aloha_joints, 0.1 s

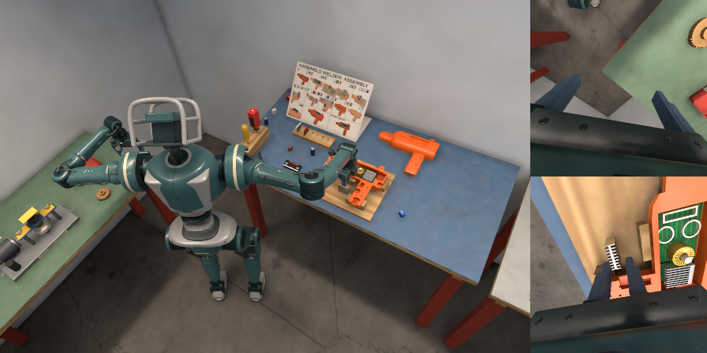R joints 65 124 -89 99 -80 69 -86, 152 -644 94, 0 -2 -100, 86 -51 0, 22. L joints 132 97 -124 130 -89 98 -146, 299 387 154, 1 0 -100, 1 100 0, 110. Torso joints 426. Base. Camera -830 -514 1471, 59 14 -80, 7 -99 -12
[2.301, 1.692, -2.173, 2.269, -1.558, 1.709, -2.547, 1.00, 1.137, 2.156, -1.547, 1.728, -1.395, 1.198, -1.495, 0.20, 0.426, 0.000, 0.000, 0.000]

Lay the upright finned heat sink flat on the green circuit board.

[2.300, 1.690, -2.174, 2.269, -1.558, 1.708, -2.546, 1.00, 1.126, 2.071, -1.474, 1.560, -1.367, 1.276, -1.560, 0.20, 0.426, 0.000, 0.000, 0.000]
